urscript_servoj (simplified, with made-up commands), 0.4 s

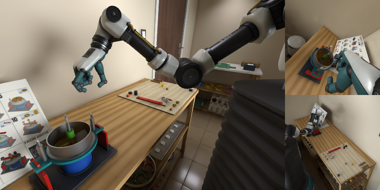R joints 47 4 82 29 -100 -35, 610 -182 244, 0 -1 -100, 70 72 0, 27, tips 16 18 107, 16 77 108, 6 43 74, -10 40 66, -21 39 59. Torso joints 389. Base. Camera 492 265 425, -11 -90 -41, -99 11 2
servoj([0.8290, 0.0657, 1.4333, 0.5082, -1.7480, -0.6168])
rq_move(183)
set_thumb([0.016, 0.018, 0.107])
set_index([0.016, 0.077, 0.108])
set_middle([0.006, 0.043, 0.074])
set_ring([-0.010, 0.040, 0.066])
set_little([-0.021, 0.039, 0.059])
set_torso([0.389])
set_base([0.000, 0.000, 0.0000])

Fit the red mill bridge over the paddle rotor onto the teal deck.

servoj([0.6168, 0.3208, 1.6380, 0.7755, -1.7309, -0.5999])
rq_move(201)
set_thumb([0.016, 0.023, 0.106])
set_index([0.016, 0.071, 0.106])
set_middle([0.006, 0.043, 0.072])
set_ring([-0.010, 0.040, 0.064])
set_little([-0.021, 0.039, 0.057])
set_base([0.000, 0.000, 0.0001])
